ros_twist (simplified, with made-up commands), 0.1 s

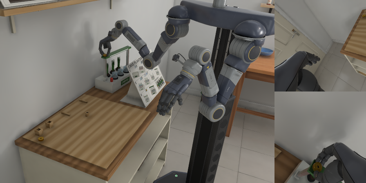R 257 -694 276, 0 0 -100, 50 -87 0, 19, tips 14 30 124, 24 64 125, 6 63 125, -10 41 58, -21 40 53. L 429 146 325, 0 0 -100, -100 0 0, 96, tips 15 12 123, 21 -106 124, 4 -106 125, -13 -107 122, -28 -104 102. Base. Camera 1089 778 835, -54 -71 -45, -81 59 5

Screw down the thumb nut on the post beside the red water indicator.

right_twist: {linear: {x: 0.000, y: 0.000, z: 0.000}, angular: {x: 0.00, y: 0.02, z: -2.05}}
right_gripper: {position: 0.004}
right_thumb: {thumb_x: 0.001, thumb_y: -0.012, thumb_z: 0.005}
right_index: {index_x: 0.000, index_y: 0.000, index_z: 0.000}
right_middle: {middle_x: 0.000, middle_y: 0.000, middle_z: 0.000}
right_ring: {ring_x: 0.000, ring_y: 0.000, ring_z: 0.000}
right_little: {little_x: 0.000, little_y: 0.000, little_z: 0.000}
left_twist: {linear: {x: 0.000, y: 0.000, z: 0.000}, angular: {x: 0.00, y: 0.00, z: 0.00}}
left_gripper: {position: 0.096}
left_thumb: {thumb_x: 0.000, thumb_y: 0.000, thumb_z: 0.000}
left_index: {index_x: 0.000, index_y: 0.000, index_z: 0.000}
left_middle: {middle_x: 0.000, middle_y: 0.000, middle_z: 0.000}
left_ring: {ring_x: 0.000, ring_y: 0.000, ring_z: 0.000}
left_little: {little_x: 0.000, little_y: 0.000, little_z: 0.000}
cmd_vel: {linear: {x: 0.000, y: 0.000}, angular: {z: 0.00}}
